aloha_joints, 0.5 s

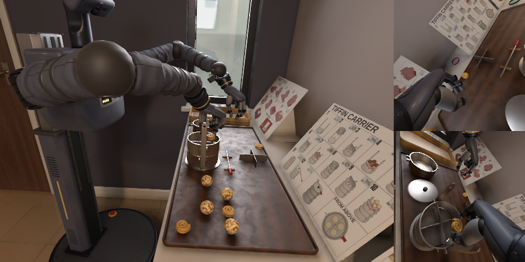R joints 106 29 -108 110 75 -45 37, 505 11 137, 5 -2 -100, 61 79 1, 21, tips 15 22 125, 14 70 126, 6 44 66, -10 42 59, -22 40 53. L joints 116 56 -123 102 85 -41 27, 589 256 137, 0 0 -100, -93 38 0, 15, tips 15 -32 125, 24 -62 126, 6 -62 125, -10 -40 66, -21 -39 60. Torso joints 628. Base. Camera 574 -708 454, -15 91 -39, 98 18 3
[2.016, 0.978, -2.155, 1.775, 1.485, -0.718, 0.475, 0.15, 0.015, -0.032, 0.125, 0.024, -0.062, 0.126, 0.006, -0.062, 0.125, -0.010, -0.040, 0.066, -0.021, -0.039, 0.060, 1.843, 0.504, -1.882, 1.912, 1.311, -0.777, 0.642, 0.22, 0.015, 0.022, 0.125, 0.014, 0.070, 0.126, 0.006, 0.044, 0.066, -0.010, 0.042, 0.059, -0.022, 0.040, 0.053, 0.628, 0.000, 0.000, 0.000]

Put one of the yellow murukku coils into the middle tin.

[2.016, 0.978, -2.155, 1.776, 1.485, -0.718, 0.475, 0.16, 0.016, -0.032, 0.125, 0.024, -0.062, 0.126, 0.006, -0.062, 0.125, -0.010, -0.040, 0.066, -0.021, -0.039, 0.059, 1.793, 0.500, -1.908, 1.911, 1.222, -0.748, 0.683, 0.06, 0.015, 0.029, 0.124, 0.015, 0.063, 0.124, 0.006, 0.044, 0.067, -0.010, 0.042, 0.058, -0.021, 0.040, 0.054, 0.628, 0.000, 0.000, 0.000]
